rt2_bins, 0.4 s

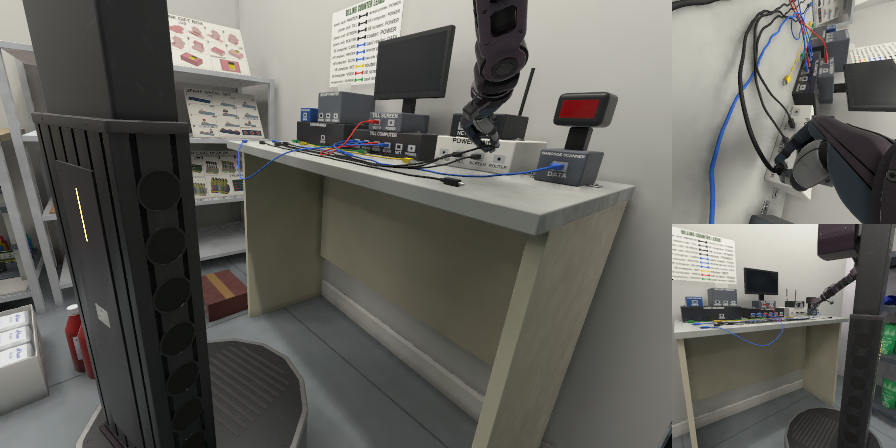R 367 -479 910, 50 -41 -77, 63 78 -1, 0, tips 0 31 102, 15 43 104, 5 38 53, -9 36 47, -18 35 42. Base. Camera -335 -569 939, 81 50 -31, 55 -84 6

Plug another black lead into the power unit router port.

0 144 130 121 127 128 180 255 128 128 128 128 128 128 128 128 128 128 128 128 128 128 128 128 128 128
